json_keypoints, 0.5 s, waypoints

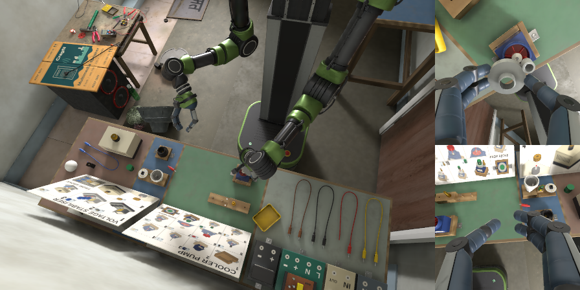R 476 -330 1027, 70 0 -71, 0 -100 0, 20, tips 0 -19 146, 12 18 146, -12 18 147. L 534 -29 913, -1 0 -100, -63 -78 0, 48, tips 0 33 145, 12 -32 147, -12 -33 147. Base. Camera 840 57 1912, -34 -23 -91, -32 94 -12
{"right": {"points": [391.1, -330.6, 1111.8, 475.6, -310.5, 1026.7, 475.7, -350.1, 1026.6], "thumb": [0.0, -18.9, 145.8], "index": [11.5, 17.7, 146.1], "middle": [-11.5, 17.8, 147.1]}, "left": {"points": [534.8, -29.0, 1033.1, 512.5, -55.1, 913.2, 555.4, -2.2, 913.1], "thumb": [0.0, 32.9, 144.9], "index": [11.5, -32.0, 146.6], "middle": [-11.5, -32.6, 146.8]}, "base": [0.0, 0.0, 0.000]}

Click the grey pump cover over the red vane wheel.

{"right": {"points": [390.9, -329.5, 1112.2, 475.4, -309.4, 1027.1, 475.5, -349.1, 1027.0], "thumb": [0.0, -18.8, 145.8], "index": [11.5, 17.9, 146.1], "middle": [-11.5, 18.3, 147.3]}, "left": {"points": [543.9, -53.4, 1024.5, 526.5, -73.7, 904.6, 560.0, -32.4, 904.5], "thumb": [0.0, 20.2, 142.3], "index": [11.5, -21.9, 144.7], "middle": [-11.5, -20.9, 144.8]}, "base": [0.0, -0.2, 0.000]}
